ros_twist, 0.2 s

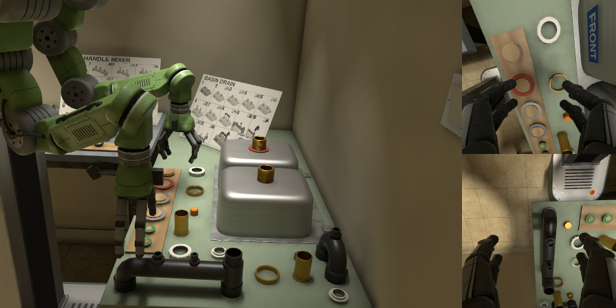R 313 -336 176, 0 0 -100, 0 100 0, 126, tips 18 -74 147, 18 74 147, -18 74 147, -18 -74 147. L 346 188 117, 1 0 -100, 96 -26 1, 73, tips 19 45 146, 18 -45 146, -18 -45 146, -18 45 147. Base. Camera 466 -1030 637, 4 92 -38, 100 -2 5

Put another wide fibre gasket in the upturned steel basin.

right_twist: {linear: {x: -0.002, y: -0.001, z: 0.000}, angular: {x: 0.00, y: 0.00, z: 0.00}}
right_gripper: {position: 0.126}
right_thumb: {thumb_x: 0.000, thumb_y: 0.000, thumb_z: 0.000}
right_index: {index_x: 0.000, index_y: 0.000, index_z: 0.000}
right_middle: {middle_x: 0.000, middle_y: 0.000, middle_z: 0.000}
right_ring: {ring_x: 0.000, ring_y: 0.000, ring_z: 0.000}
left_twist: {linear: {x: -0.176, y: -0.042, z: -0.147}, angular: {x: 0.00, y: 0.00, z: 0.00}}
left_gripper: {position: 0.073}
left_thumb: {thumb_x: 0.000, thumb_y: 0.000, thumb_z: 0.000}
left_index: {index_x: 0.000, index_y: 0.000, index_z: 0.000}
left_middle: {middle_x: 0.000, middle_y: 0.000, middle_z: 0.000}
left_ring: {ring_x: 0.000, ring_y: 0.000, ring_z: 0.000}
cmd_vel: {linear: {x: 0.000, y: 0.000}, angular: {z: 0.00}}
